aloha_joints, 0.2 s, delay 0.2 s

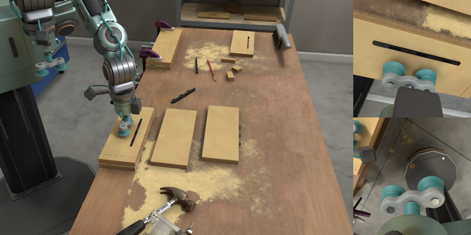R joints 143 -11 68 78 70 -57 -1, 450 85 235, 0 0 -100, 0 -100 0, 40. L joints 141 -6 -4 104 -9 -37 52, 541 226 43, -1 0 -100, 71 -71 -1, 40. Torso joints 602. Camera 1227 -99 642, -64 47 -60, 59 80 0
[2.465, -0.111, -0.073, 1.821, -0.165, -0.649, 0.900, 1.00, 2.490, -0.186, 1.192, 1.360, 1.214, -0.997, -0.018, 1.00, 0.602]

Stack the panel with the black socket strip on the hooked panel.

[2.440, -0.111, -0.072, 1.820, -0.162, -0.625, 0.898, 0.00, 2.490, -0.187, 1.191, 1.359, 1.214, -0.998, -0.019, 1.00, 0.602]
